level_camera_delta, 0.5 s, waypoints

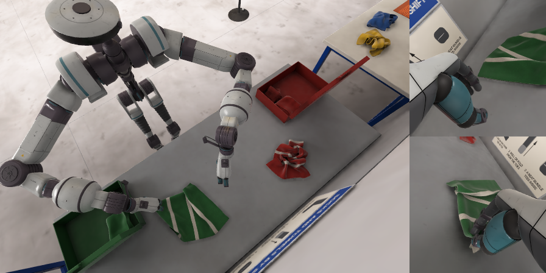R -345 1099 111, 0 100 0, 99 0 -11, 0, tips 21 49 152, 31 68 154, 6 65 153. L 20 1002 253, 0 100 0, 0 0 100, 42, tips 22 -28 153, 30 -89 154, 6 -91 154. Base. Camera 1988, -6 90 42, 100 7 0

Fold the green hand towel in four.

R500500500t504529487i498481492m500492496 L445531486500476499503t499502500i500498500m500501499 B500500500
